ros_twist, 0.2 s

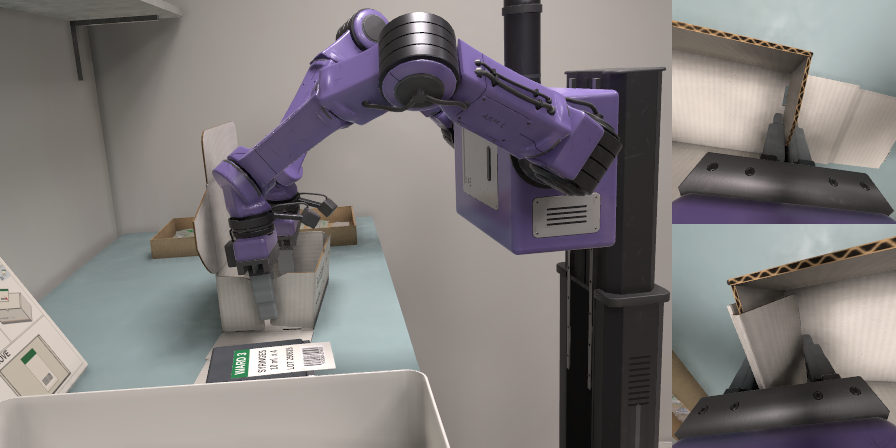R 469 -102 28, -4 -22 -97, 17 96 -22, 50. L 511 147 38, -9 2 -100, 18 98 0, 7. Base. Camera 484 1152 391, -8 -97 -22, -99 10 -7

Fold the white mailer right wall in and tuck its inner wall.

right_twist: {linear: {x: 0.000, y: 0.000, z: 0.000}, angular: {x: 0.00, y: 0.00, z: 0.00}}
right_gripper: {position: 0.050}
left_twist: {linear: {x: 0.002, y: -0.002, z: -0.011}, angular: {x: 0.01, y: 0.05, z: 0.00}}
left_gripper: {position: 0.007}
cmd_vel: {linear: {x: 0.000, y: 0.000}, angular: {z: 0.00}}
